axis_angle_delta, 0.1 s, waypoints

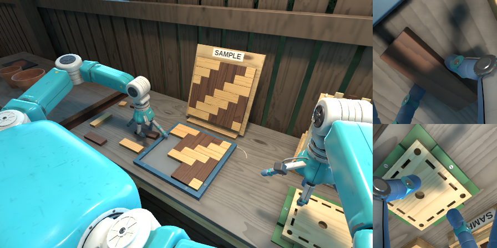R 392 -468 150, 0 1 -100, 100 8 0, 43, tips 0 -28 123, 93 0 112, 0 28 123, -94 0 110. L 438 134 14, 0 1 -100, -97 -23 0, 32, tips 0 23 123, 96 0 109, 0 -23 124, -96 0 109. Base. Camera -3 -446 588, 62 50 -60, 61 -79 -4

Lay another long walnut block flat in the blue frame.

right position: 0.0 0.0 0.0; gripper: 4.3; thumb: 0.0 0.1 0.0; index: 0.3 0.0 -0.3; middle: 0.0 0.1 0.0; ring: -0.2 0.0 -0.2
left position: -0.1 -0.1 1.7; rotation: 0.01 -0.07 -1.00 0.7; gripper: 1.7; thumb: 0.0 -0.6 -0.2; index: -0.8 0.0 0.7; middle: 0.0 0.9 -0.3; ring: 0.9 0.0 0.7
base: 0.1 0.0 0.0
